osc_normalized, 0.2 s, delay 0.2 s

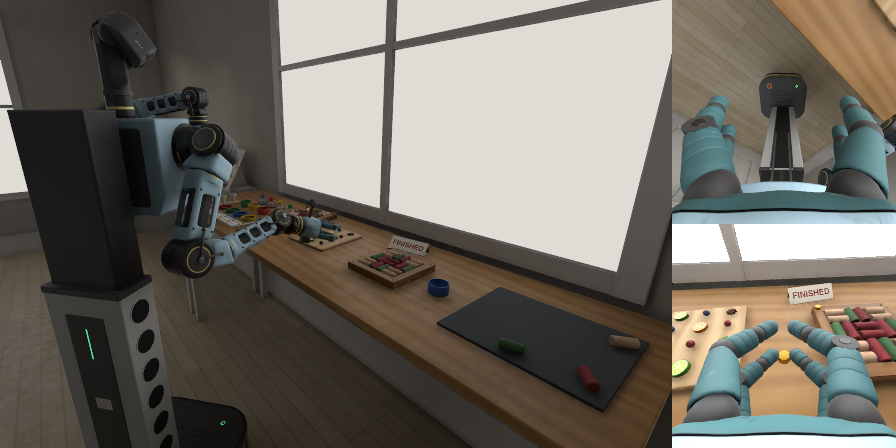R 384 -471 906, 70 -64 -31, -68 -74 0, 9, tips 19 -13 130, 19 12 129, -19 14 130, -19 -14 130. L 369 -8 1122, 0 0 -100, 0 -100 0, 112, tips 19 66 131, 19 -66 131, -19 -66 131, -19 66 131. Base. Camera -737 -724 1283, 93 20 -29, 21 -98 0

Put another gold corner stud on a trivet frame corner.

[-0.107, -0.126, -0.053, -0.001, -0.016, -0.077, 0.84, 0.000, 0.000, 0.000, 0.000, 0.000, 0.000, 0.000, 0.000, 0.000, 0.000, 0.000, 0.000, 0.000, 0.000, 0.000, 0.000, 0.000, 0.000, -1.00, 0.000, 0.000, 0.000, 0.000, 0.000, 0.000, 0.000, 0.000, 0.000, 0.000, 0.000, 0.000, 0.000, 0.000, 0.000]
